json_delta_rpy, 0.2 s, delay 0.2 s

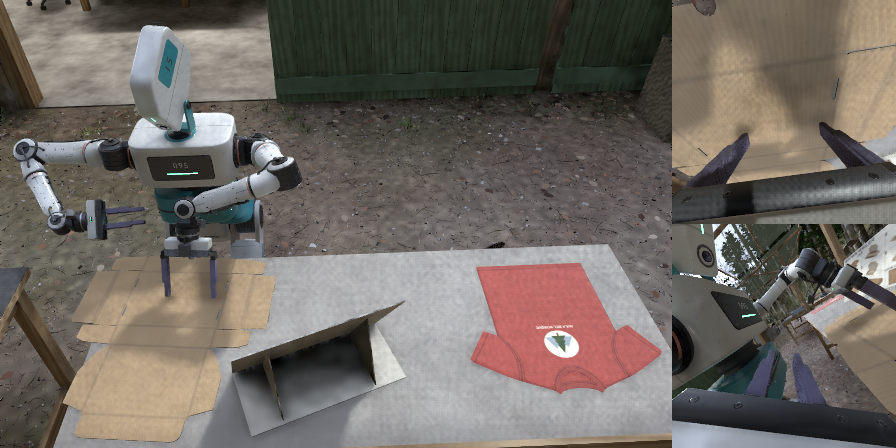R 213 -151 900, -11 99 0, 76 8 -65, 32. L 499 51 833, 49 -4 -87, 9 100 0, 128. Base. Camera 1574 484 2045, -75 1 -66, 3 100 -2

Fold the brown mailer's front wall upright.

{"right": {"position": {"x": 3.3, "y": -4.0, "z": -4.4}, "rotation": {"roll": -0.4, "pitch": 6.2, "yaw": -3.6}, "grip": 0.18}, "left": {"position": {"x": 0.0, "y": 0.4, "z": -0.7}}}
